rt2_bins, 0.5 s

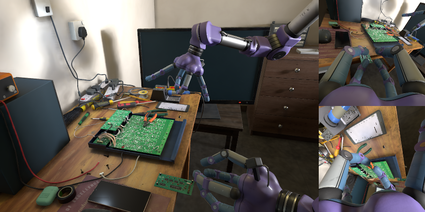R 583 -421 115, 40 3 -91, 11 99 8, 17, tips 0 -19 163, 146 0 158, 0 18 162, -143 0 160. L 625 28 81, 57 -79 -23, -29 -46 84, 35, tips 0 28 179, 26 0 179, 0 -26 178, -26 0 179. Camera 805 399 506, -15 -87 -48, -98 18 -3

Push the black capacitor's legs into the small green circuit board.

0 130 139 113 118 125 171 232 128 128 128 128 128 128 128 128 128 127 128 127 121 140 113 132 110 139 212 128 126 130 136 128 131 128 121 131 120 128 131
